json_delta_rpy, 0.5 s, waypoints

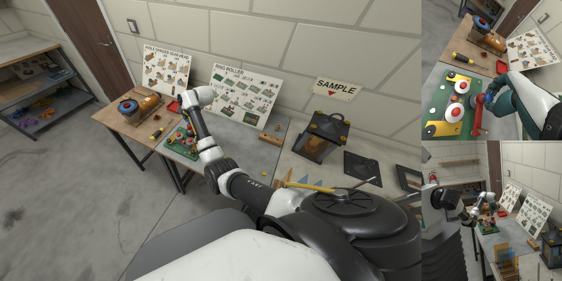R 625 -139 149, -1 0 -100, 94 34 -1, 15, tips 15 31 124, 25 60 125, 7 62 125, -10 43 56, -22 42 50. Base. Head -22 52. Camera 63 -30 701, 57 -23 -79, -38 -93 0

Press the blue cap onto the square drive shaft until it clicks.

{"arm": {"position": {"x": 6.1, "y": 2.0, "z": -7.5}, "rotation": {"roll": -0.1, "pitch": -0.6, "yaw": -0.1}, "grip": 0.00, "thumb": {"thumb_x": 3.3, "thumb_y": 23.9, "thumb_z": -9.0}, "index": {"index_x": -2.7, "index_y": -12.0, "index_z": -4.5}, "middle": {"middle_x": -0.7, "middle_y": -10.9, "middle_z": -4.8}, "ring": {"ring_x": -0.1, "ring_y": 0.3, "ring_z": -0.1}, "little": {"little_x": 0.4, "little_y": 0.0, "little_z": -0.1}}, "base": {"forward": -0.1, "left": -0.3, "turn_left": 0.0}}
